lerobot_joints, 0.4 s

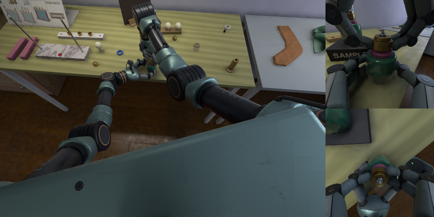R joints 52 -16 48 -11 -103 161, 636 -91 68, -3 -3 -100, -87 -50 4, 26, tips 0 -24 130, 12 19 131, -12 19 131. L joints 32 -11 42 77 -60 -12, 636 -84 31, 34 -92 -19, -94 -34 0, 50, tips 0 36 145, 12 -32 147, -12 -31 146. Torso joints 672. Base. Camera 113 -15 630, 40 -11 -91, -26 -97 0
{"right_j1.pos": 51.8, "right_j2.pos": -16.1, "right_j3.pos": 48.1, "right_j4.pos": -11.5, "right_j5.pos": -102.6, "right_j6.pos": 160.6, "right_grip.pos": 21, "right_thumb_x.pos": 0.0, "right_thumb_y.pos": -23.8, "right_thumb_z.pos": 130.0, "right_index_x.pos": 11.5, "right_index_y.pos": 19.0, "right_index_z.pos": 130.9, "right_middle_x.pos": -11.5, "right_middle_y.pos": 19.5, "right_middle_z.pos": 130.8, "left_j1.pos": 32.1, "left_j2.pos": -10.6, "left_j3.pos": 41.7, "left_j4.pos": 77.0, "left_j5.pos": -60.2, "left_j6.pos": -12.2, "left_grip.pos": 40, "left_thumb_x.pos": 0.0, "left_thumb_y.pos": 35.9, "left_thumb_z.pos": 145.0, "left_index_x.pos": 11.5, "left_index_y.pos": -31.5, "left_index_z.pos": 146.5, "left_middle_x.pos": -11.5, "left_middle_y.pos": -31.2, "left_middle_z.pos": 146.4, "t1.pos": 671.9, "forward.pos": 0.0, "left.pos": 0.0, "turn_left.pos": 0.0}

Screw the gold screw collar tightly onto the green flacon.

{"right_j1.pos": 51.7, "right_j2.pos": -16.1, "right_j3.pos": 48.0, "right_j4.pos": -11.5, "right_j5.pos": -102.5, "right_j6.pos": 160.3, "right_grip.pos": 33, "right_thumb_x.pos": 0.0, "right_thumb_y.pos": -30.8, "right_thumb_z.pos": 129.8, "right_index_x.pos": 11.5, "right_index_y.pos": 28.1, "right_index_z.pos": 130.8, "right_middle_x.pos": -11.5, "right_middle_y.pos": 27.7, "right_middle_z.pos": 130.8, "left_j1.pos": 31.9, "left_j2.pos": -10.6, "left_j3.pos": 42.1, "left_j4.pos": 76.9, "left_j5.pos": -60.2, "left_j6.pos": -12.0, "left_grip.pos": 28, "left_thumb_x.pos": 0.0, "left_thumb_y.pos": 3.7, "left_thumb_z.pos": 134.5, "left_index_x.pos": 11.5, "left_index_y.pos": -4.5, "left_index_z.pos": 138.5, "left_middle_x.pos": -11.5, "left_middle_y.pos": -5.2, "left_middle_z.pos": 138.5, "t1.pos": 671.9, "forward.pos": 0.0, "left.pos": 0.0, "turn_left.pos": 0.0}
